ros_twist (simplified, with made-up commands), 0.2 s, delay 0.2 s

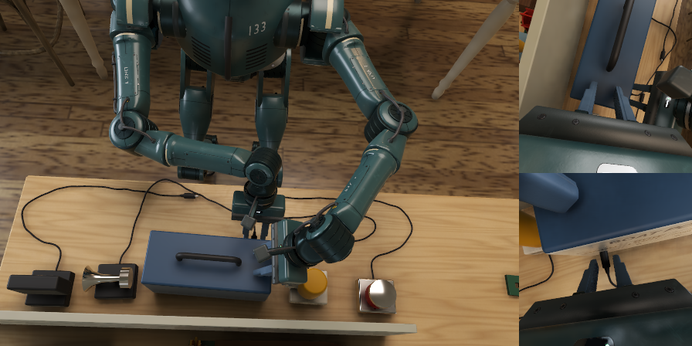R 526 96 61, 45 -1 -89, -1 -100 1, 27. L 601 108 155, 4 -48 -88, -100 -7 -1, 30. Base. Camera 767 65 959, -41 3 -91, -6 100 6

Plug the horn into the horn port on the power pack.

right_twist: {linear: {x: -0.061, y: -0.004, z: 0.086}, angular: {x: 0.01, y: 0.04, z: 0.44}}
right_gripper: {position: 0.027}
left_twist: {linear: {x: 0.000, y: 0.000, z: 0.000}, angular: {x: 0.00, y: 0.00, z: 0.00}}
left_gripper: {position: 0.031}
cmd_vel: {linear: {x: 0.000, y: 0.000}, angular: {z: 0.00}}
